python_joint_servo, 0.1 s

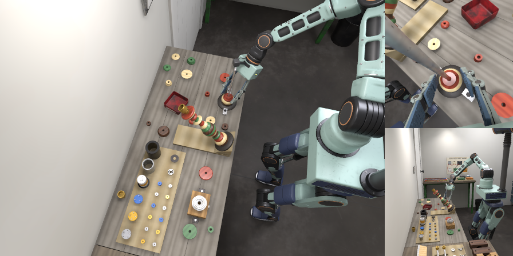R joints 90 65 53 114 -33 31 -77, 417 -199 67, 32 42 -85, 79 -61 -1, 57. Torso joints 403. Base. Camera 443 466 1077, 9 -42 -91, -97 -23 1
arm.servo_j([1.563, 1.135, 0.931, 1.983, -0.576, 0.544, -1.337])
arm.gripper.move(0.057)
torso.move(0.403)
base.move(0.000, 0.000, 0.000)

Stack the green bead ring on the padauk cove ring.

arm.servo_j([1.574, 1.131, 0.936, 1.984, -0.574, 0.550, -1.341])
